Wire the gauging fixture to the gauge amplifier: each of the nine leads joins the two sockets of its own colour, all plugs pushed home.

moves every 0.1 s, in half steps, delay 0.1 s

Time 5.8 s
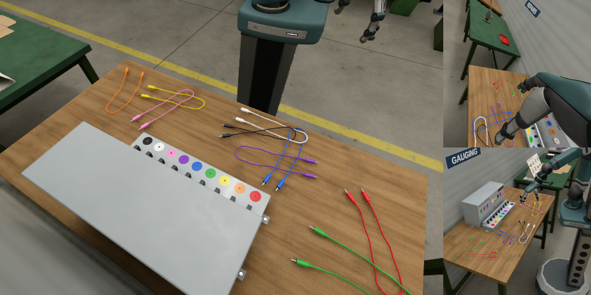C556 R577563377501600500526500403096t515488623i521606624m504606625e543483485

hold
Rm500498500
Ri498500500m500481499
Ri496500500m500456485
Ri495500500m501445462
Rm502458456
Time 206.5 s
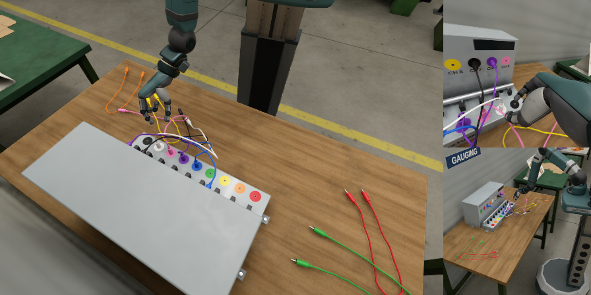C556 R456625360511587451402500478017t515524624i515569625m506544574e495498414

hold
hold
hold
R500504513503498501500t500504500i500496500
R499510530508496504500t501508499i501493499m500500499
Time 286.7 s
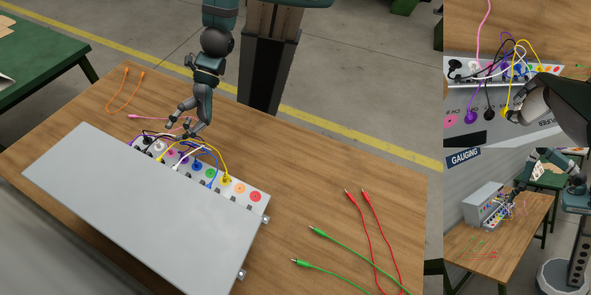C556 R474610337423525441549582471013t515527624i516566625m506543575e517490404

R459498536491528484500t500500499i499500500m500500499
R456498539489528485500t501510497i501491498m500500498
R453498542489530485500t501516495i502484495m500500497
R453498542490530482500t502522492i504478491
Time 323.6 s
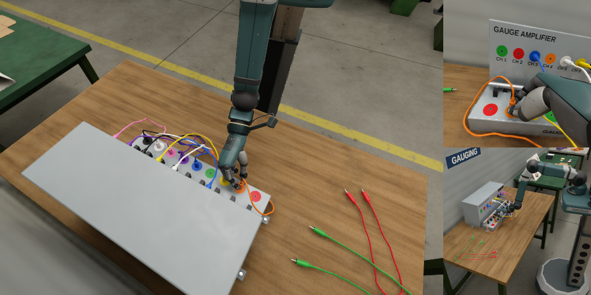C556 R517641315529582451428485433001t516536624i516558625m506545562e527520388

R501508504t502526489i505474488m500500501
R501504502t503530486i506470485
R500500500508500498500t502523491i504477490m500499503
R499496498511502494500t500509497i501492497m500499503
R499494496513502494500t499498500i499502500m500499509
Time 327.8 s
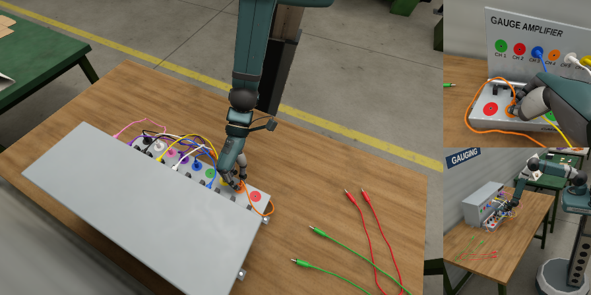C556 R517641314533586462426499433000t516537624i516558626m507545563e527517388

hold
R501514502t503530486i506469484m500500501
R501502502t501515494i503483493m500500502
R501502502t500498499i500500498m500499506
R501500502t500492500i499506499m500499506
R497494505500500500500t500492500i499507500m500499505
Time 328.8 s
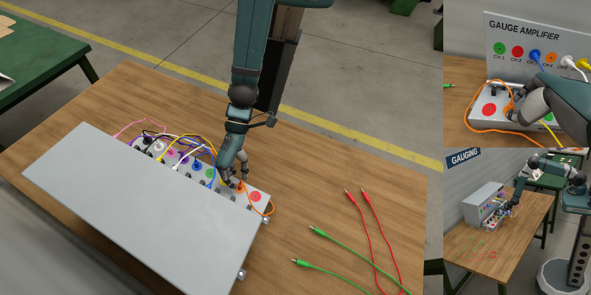C556 R516637316533587463425500433015t515526624i515568625m506544572e526512390

R501438529m500500502
R505442530
R505454523m500500499
R504474513
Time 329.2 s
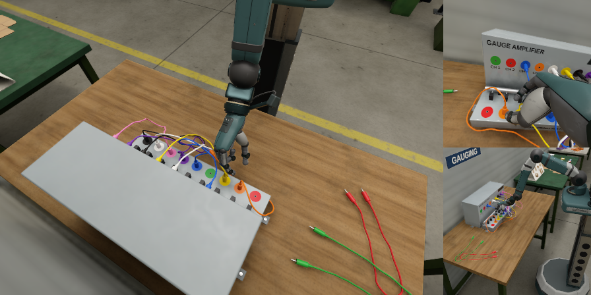C556 R516626321533587462425500434017t515524624i516569625m506544575e527500394

hold
hold
hold
hold
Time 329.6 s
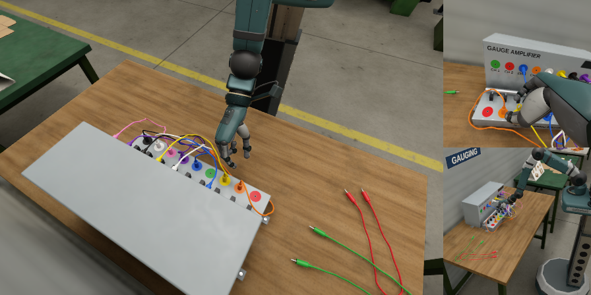C556 R516622323533587462425500434017t515524624i516569625m506544574e527497396

R503504503t500504500i500496500
R504506507
R506508513500494506500
R507510517502488512500t500503500i500496500
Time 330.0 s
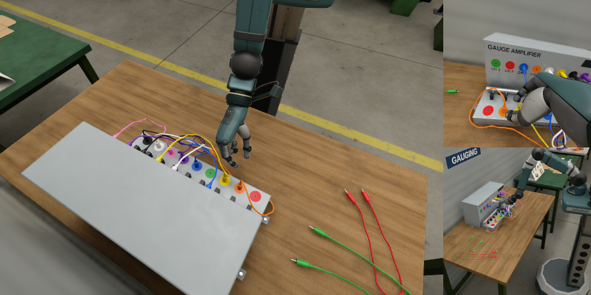C556 R517623324533587462425500434013t515527624i516566625m506544574e527497396

R509512516502480518500t500503500i500496500
R511512515503476524500i500496500
R511510515502474527500t500503500i500496500
R513510515502472527500t500503500i500496500
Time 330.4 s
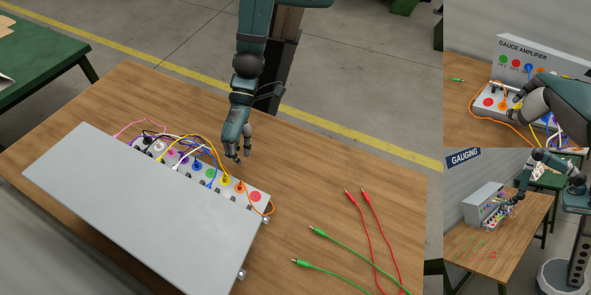C556 R518625327525592468436491424008t515530624i516562625m506544574e528498395

R513510515503472529500t500503500i500496500
R513512515503472529500t499503500i500495500
R512512517502474527500t499503500
R512510517502474527500t499503500
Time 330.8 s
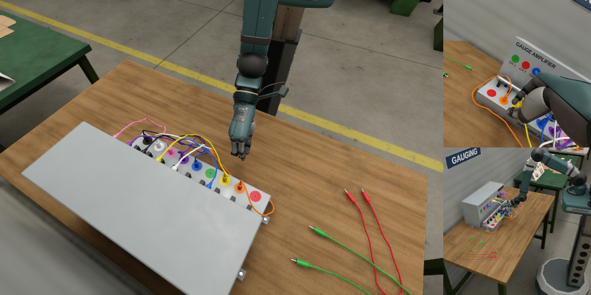C556 R520628331511596473455481413002t515534624i516557626m506544574e529499395

R513510515503474529500t500501500i500497499
R513512515501474529500t501505499i501493498m500500498
R511514515501474529500t501500500i500499500m500500501
R509514514503474529500t501504499i501497499m500500499
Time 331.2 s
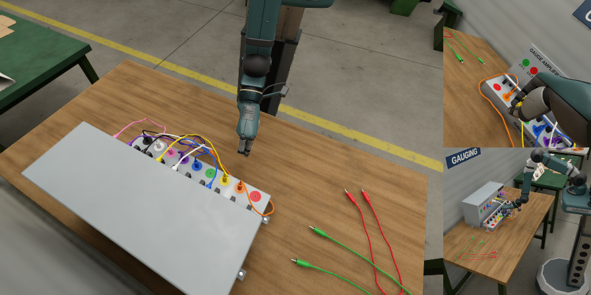C556 R522630334496597475477475406000t515537624i517552624m506544573e531500394

R502514512503476529500t500501501i500504501m500500501
R496516508501478529500t500502500i500499500
R494518506501478529500t500506498i500494498m500500498
R492520507503478529500t499500500i499502500m500500501
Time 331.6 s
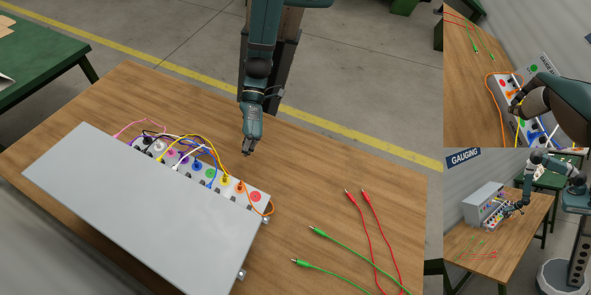C556 R521633336480595474499474404000t516539624i517553625m506544574e531503392

R491518505501480529500m500500501
R491518505501480529500
R491518505501480531500i500501501
R490520507503480530500
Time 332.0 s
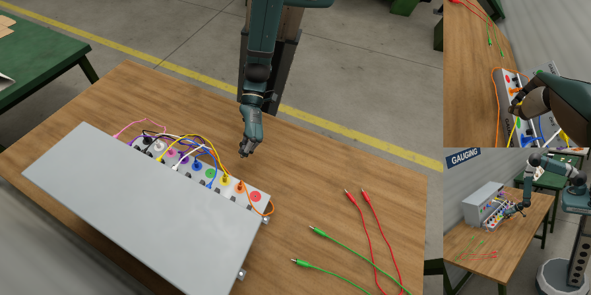C556 R519637337465589471519477405000t515539624i516555625m506544574e531507390

R490520507503480530500
R491520505501480531500
R492520507501480531500
R490520507501480531500
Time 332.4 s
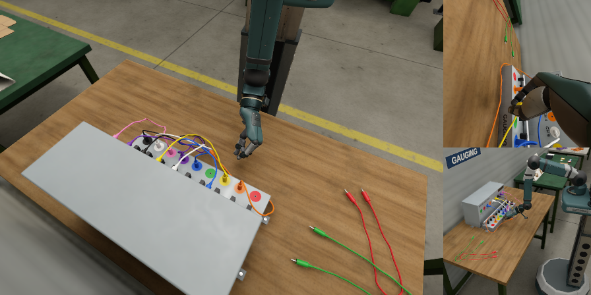C556 R517641338450580466537485408000t515538624i516555626m506544574e530512389

R487520506501482531500
R486522502503482530500
R482528495502486525500
R476534491502492518500
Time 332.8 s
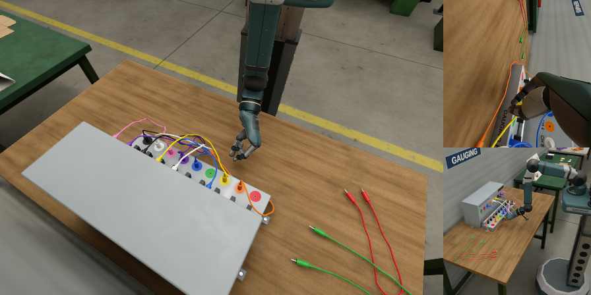C556 R514645339439568460551496414000t515538624i516555626m506544574e530518387

R470534486501498510500
R469532482501502504500
R472530484500504500500
R477526486500504500500
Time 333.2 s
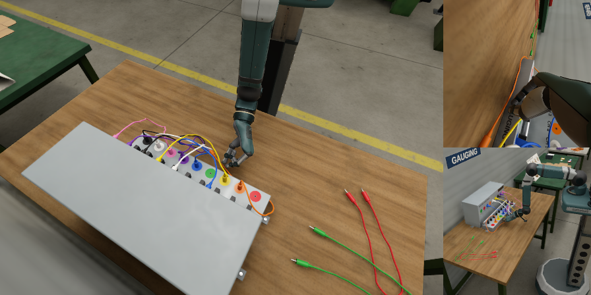C556 R507652336434564460552500414000t515538624i516555626m506544574e527526387

R487516492
hold
hold
hold
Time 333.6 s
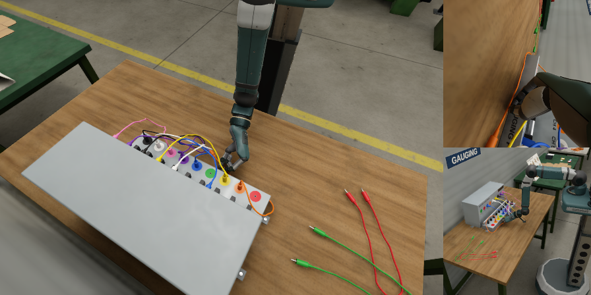C556 R505655335434564461551500414000t515538624i516555626m506544574e525530387

R495504497
R494508495
R506508500
R521504506500496500500
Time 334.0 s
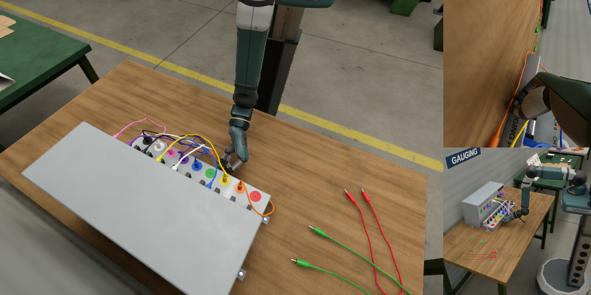C556 R504655334434564462550500414000t515538624i516555626m506544574e525530387

R535500512500494500500
R544500513499492498500
R547500515500494494500
R548498512503498489500
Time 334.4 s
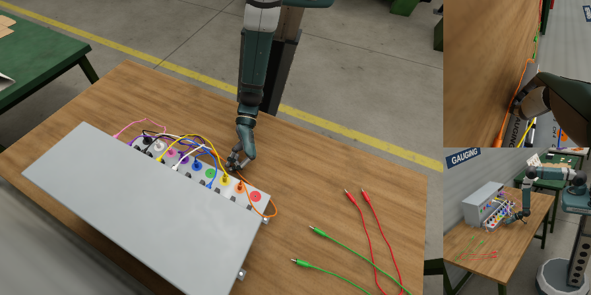C556 R512656336436565459554500416000t515538624i516555626m506544574e528531386

R552498513505500484500
R558498511507500481500
R562498510509500481500
R564498509509500481500
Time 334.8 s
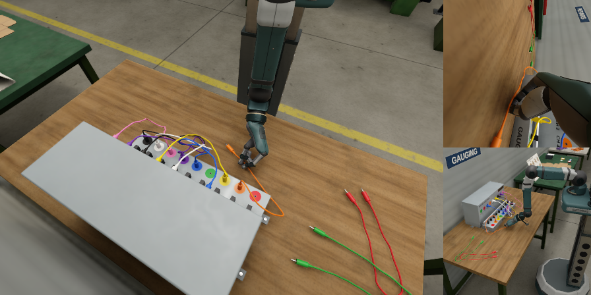C556 R523656339444573461554496416000t515538624i516555626m506544574e534528385

R564498511509502481500
R564498511510502480500
R564498511510502480500t501500500
R562498512511502482500
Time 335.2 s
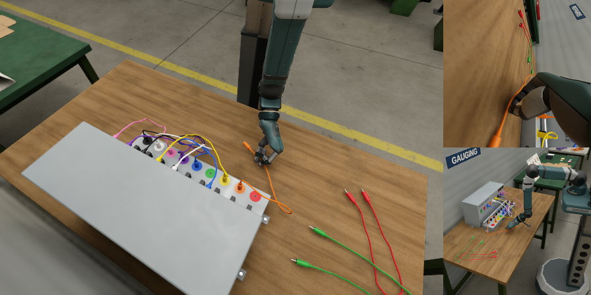C556 R536655341455583467552495415000t514538624i516555626m506544574e541524385

R562500512511502482500
R563500514511502482500
R564500516512502484500
R562500518512502484500i499501500
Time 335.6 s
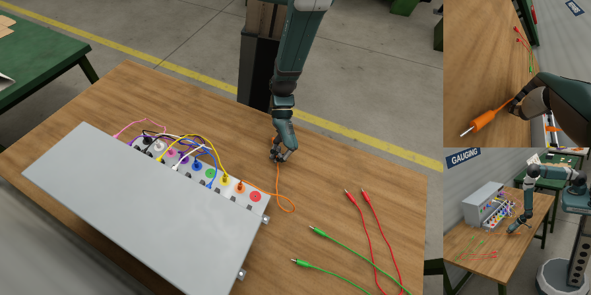C556 R549655344465590474550495414000t514539624i516555626m506544574e549520385

R564500517512502484500
R564500516512504484500t502499501
R564500516512504486500
R562500516513504488500i500500499
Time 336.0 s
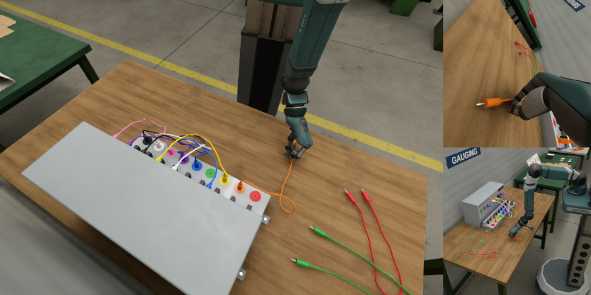C556 R562655348475595482548496412000t514538624i516556626m506544574e557517386

R555502514512502490500
R541502510510504491500
R511500503505506494500t503500500i500500501
R484498495501508497500i500500501
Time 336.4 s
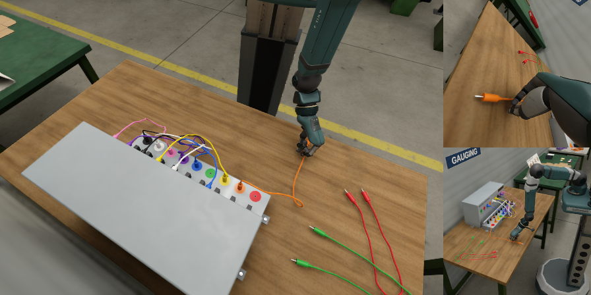C556 R572655351481598490545500411000t514538625i516555625m506544574e563515388

R463490491500508500500
R457478490500510500500
R458462494500510500500t499500500
R463450497500508500500
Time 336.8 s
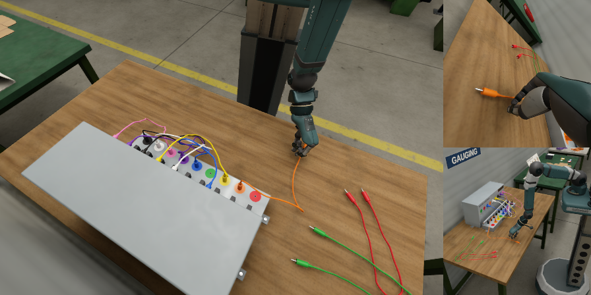C556 R565652349481598492540500408000t517538625i516555626m506544574e559513388

R463444497500508500500
R466446498500508500500t499500500
R472454498500506500500
R479464498500504500500
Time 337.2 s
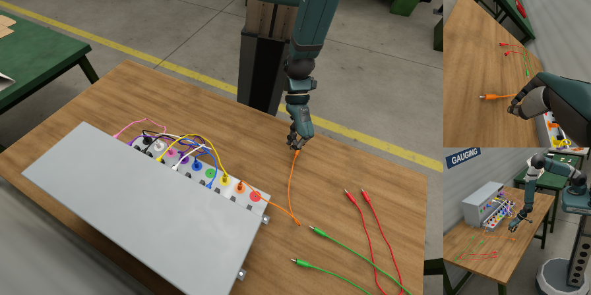C556 R558641349481598493534500406000t516538625i516555626m506544574e554503391

R487480498
hold
hold
R500500500500500500500
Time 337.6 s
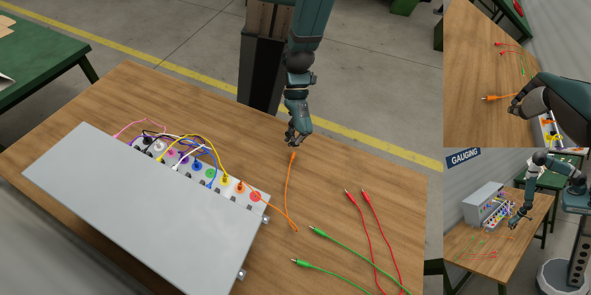C556 R556638349480598493533500406000t515538625i516555626m506544574e552498393

hold
R504504499501498502500t500490500i499510500
R513512496499492504500
R523522495498486507500
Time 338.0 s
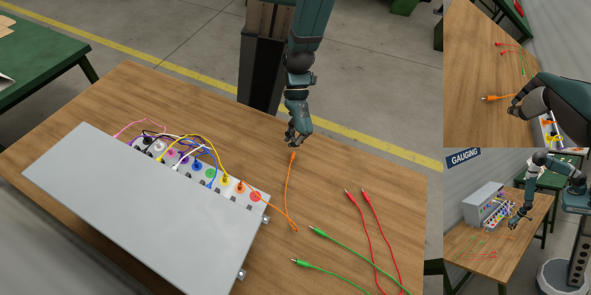C556 R557638348480598493534500406003t515534625i516559626m506544574e553499393

R531530492494482508500
R533532492495480510500
R529526493496482508500
R520516496497488505500
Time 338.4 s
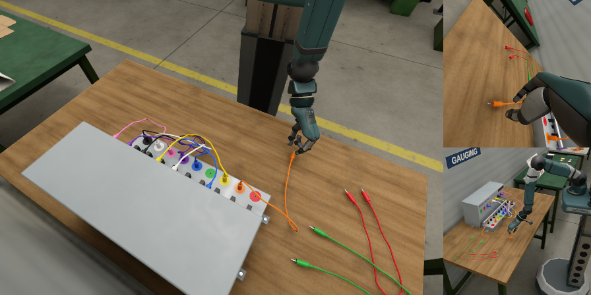C556 R562644346475596487546500411011t515528625i515565626m506544574e557504390

R510508499
hold
hold
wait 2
R501502502497494503500
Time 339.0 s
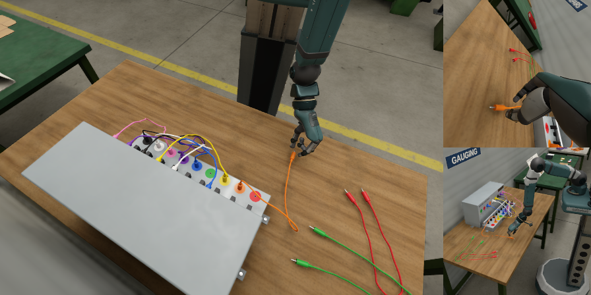C556 R564645346474596486549500413011t515528625i515565626m506544574e559507390

R501506502492488509500
R501510504487482512500
R502512506484478516500
R504512505483476518500
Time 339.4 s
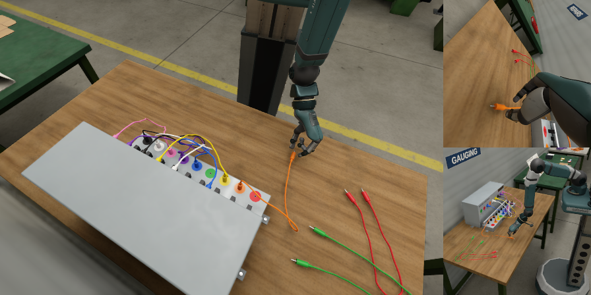C556 R564646346471593479555499417011t515528625i515565626m506544574e559509389

R504512505483476520500
R502512506481476521500
R502514508481478521500
R502516506481478521500
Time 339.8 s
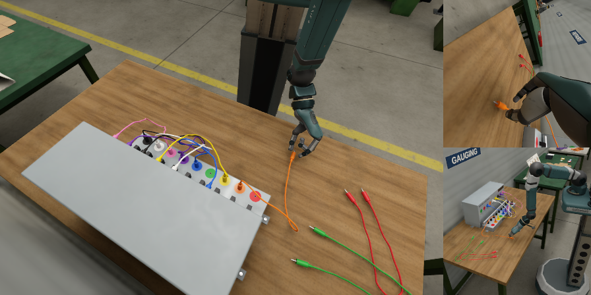C556 R565649347463585462569497428011t515528625i515565626m506544574e561514388

R502518506481480521500
R501524504484484516500
R501526502489488512500
R501524502494494506500
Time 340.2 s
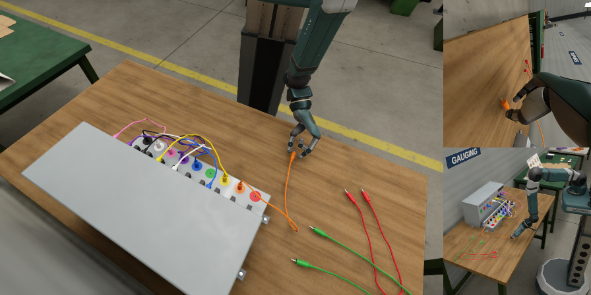C556 R565652347459574446579499438011t515528625i515565626m506544574e563523386

R501518502
R500512500
R500504500
Ri500501500
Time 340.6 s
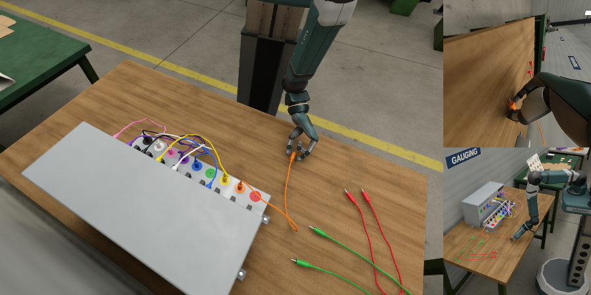C556 R565656347458571443580500441011t515528625i515565626m506544574e563528385

Rt500507500i500494500
hold
Ri501493500
Rt501506499i501492499
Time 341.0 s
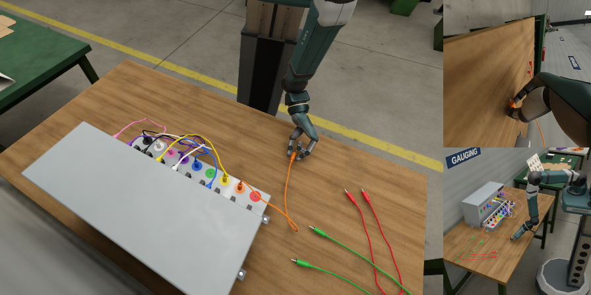C556 R565656347458571443580499441005t514533625i515562626m506544574e563528385

Rt500506499i501491499
Rt501502499i501495498
R498502501t501502499i501494498m500500498
R497502499512508492500m500500497
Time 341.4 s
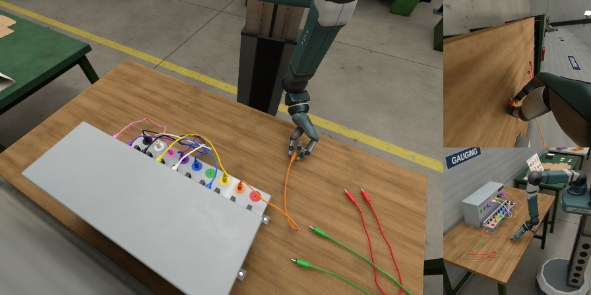C556 R565656347459571443580499441002t515535625i515560626m506544574e563528385

R497500497520516485500i501495499
R497500497526520481500m500500498
R496500495525524480500
R494502495524526478500
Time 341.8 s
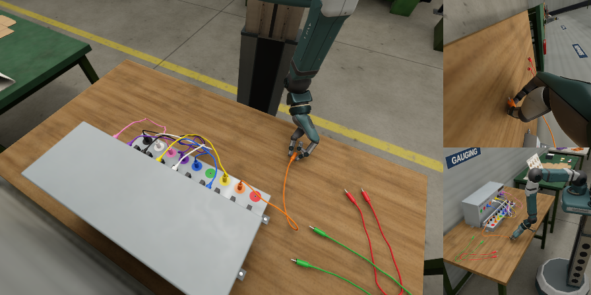C556 R565655347461581457574500432002t515534624i516559626m506544571e562523386

R494502495522526478500
R495504497519528479500
R493504498518528478500
R493504498516530478500
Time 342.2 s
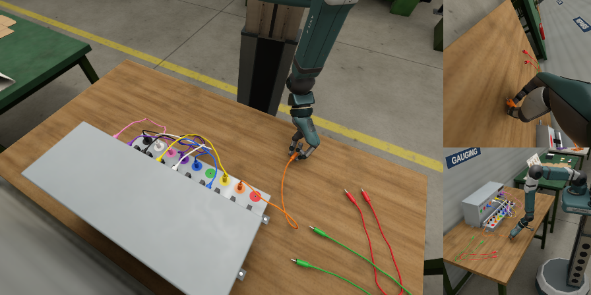C556 R565655346468592475560499420002t515534624i516559626m506544571e561518387

R493504498516530478500
R493506498514532479500
R491506499512532477500
R491506499510532478500
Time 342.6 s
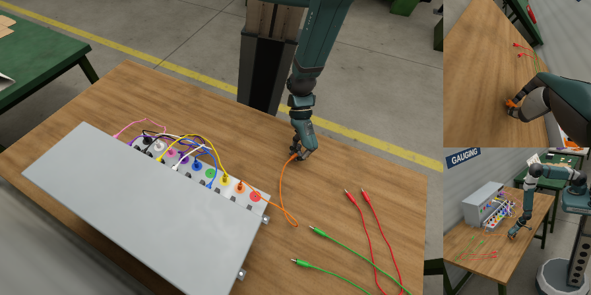C556 R565655346480597490541499409003t515534624i516559626m506544571e559516387

R491506499510532478500
R491506499508532479500
R490506501506532479500
R490506501505532477500
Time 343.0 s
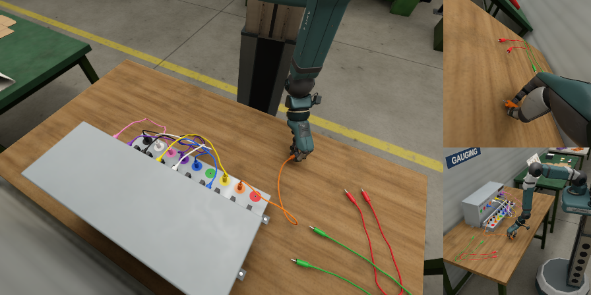C556 R565655346494600498520499402003t515533624i516558626m506544571e557515387

R492506502504534478500
R492506502503534476500
R493506504501532477500
R493506504499532477500
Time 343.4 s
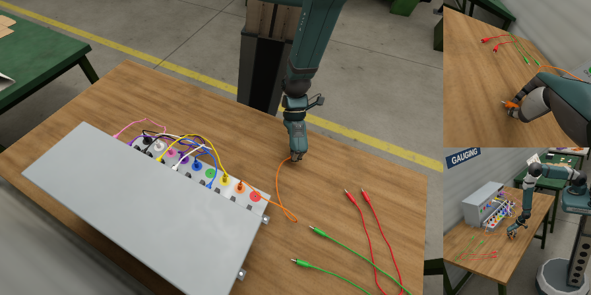C556 R564655346509600499497499400003t514533624i516558626m506544571e555516386

R493506504499532477500
R493506504497532476500
R494506506497532476500
R494506506494530475500
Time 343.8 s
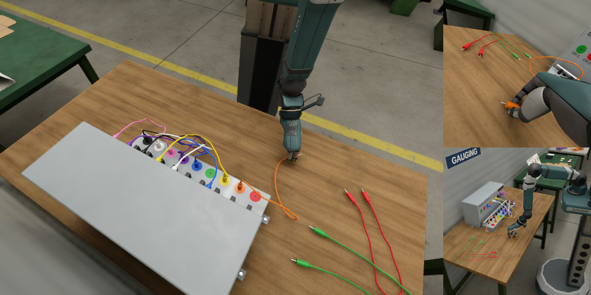C556 R564655346525597493475499403003t514534624i516559626m506544571e554517386

R495508506492530475500
R495508506490528474500
R495508506490528474500
R496510508487526473500
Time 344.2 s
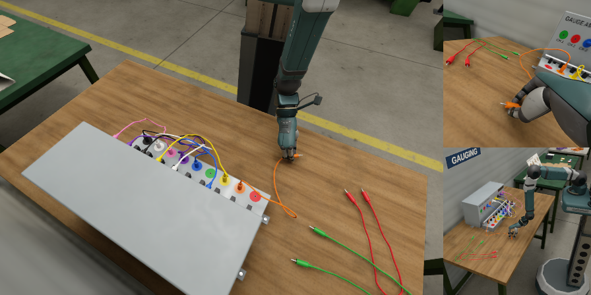C556 R563655346538590481456499410003t513534624i516559626m506544571e553521385

R496510508485526473500
R496510508483524474500
R498512507483522472500
R498512507481520473500
